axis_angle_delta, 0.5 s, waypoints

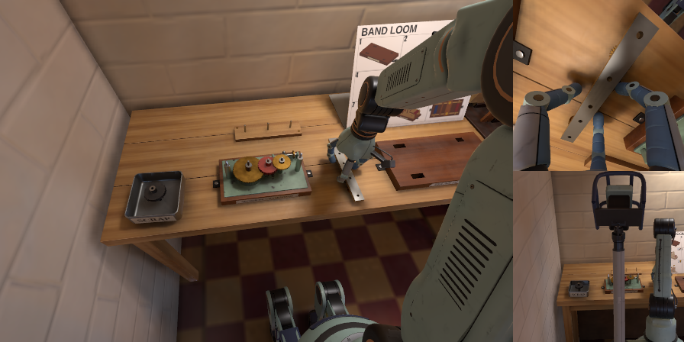R 396 -102 21, 0 0 -100, -1 100 0, 57, tips 0 -36 146, 32 18 147, -31 18 146. Base. Camera 51 200 575, 55 -8 -83, -14 -99 0

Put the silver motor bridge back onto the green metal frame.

position: 0.0 0.0 0.0; gripper: 2.8; thumb: 0.0 1.4 0.0; index: -1.3 -0.7 -0.1; middle: 1.2 -0.7 0.0
base: 0.0 0.0 0.0
